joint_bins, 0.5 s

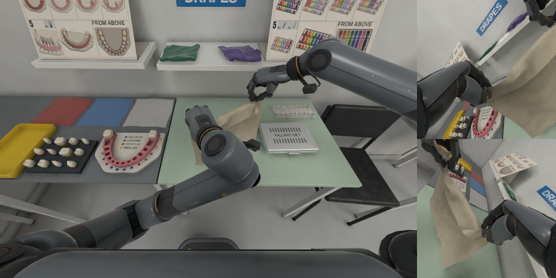R joints 55 81 -45 115 105 -49 -23, 579 -171 1078, 16 11 -98, 42 89 17, 0, tips 17 43 121, 24 57 124, 6 55 123, -14 43 57. L joints 24 5 -58 124 -50 -115 52, 444 31 1069, 42 26 -87, -83 -27 -48, 0, tips 17 -42 121, 24 -58 124, 6 -57 123, -14 -43 57. Torso joints 673. Base. Head 0 52. Camera 125 0 1421, 61 0 -79, 0 -100 0

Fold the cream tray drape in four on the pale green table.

127 129 128 129 127 130 128 0 128 128 128 128 128 128 128 128 128 128 128 128 128 128 128 128 128 128 127 0 128 128 128 128 128 128 128 128 128 128 128 128 128 128 128 128 128 128
